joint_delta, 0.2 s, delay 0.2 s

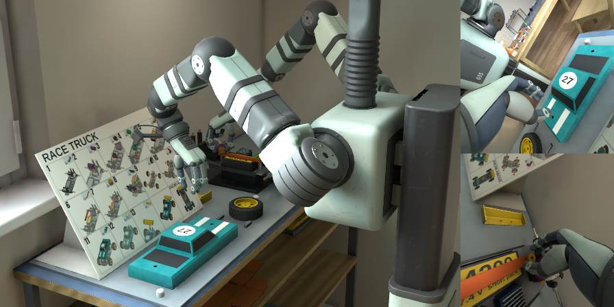R joints 139 20 -14 97 -25 -14 -45, 555 -300 113, 0 -1 -100, 86 51 0, 23, tips 13 21 104, 20 57 105, 6 58 105, -8 34 55. L joints 132 -12 17 78 -22 -88 -151, 433 52 150, 0 -1 -100, 97 -24 1, 24, tips 13 -21 104, 20 -57 106, 5 -57 106, -9 -34 55. Torso joints 677. Base. Camera -377 1283 772, 46 -82 -35, -87 -49 -1

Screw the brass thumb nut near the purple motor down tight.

R334577577186266104276501t500500500i500500500m500500500r500500500 L500500500501500500500499t501500500i500499500m500500499r500500500 B500500500
